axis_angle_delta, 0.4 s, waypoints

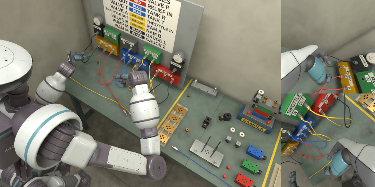R 594 -66 1027, -6 93 -35, 40 -30 -87, 16, tips 22 32 153, 23 83 155, 9 55 93. L 667 295 968, 92 -18 -34, -5 -93 36, 37, tips 22 -29 153, 33 -87 154, 9 -86 154. Base. Camera -68 -651 2067, 50 32 -80, 56 -83 2

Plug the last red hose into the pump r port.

right position: 0.0 0.0 -0.1; thumb: 0.0 0.0 0.0; index: 0.0 0.0 0.0; middle: 0.0 0.0 0.0
left position: 7.3 -0.3 -1.7; rotation: -0.90 -0.28 0.32 19.2; gripper: 3.7; thumb: 0.0 0.0 0.0; index: 0.0 0.0 0.0; middle: 0.0 0.1 0.0
base: 0.0 0.0 0.0
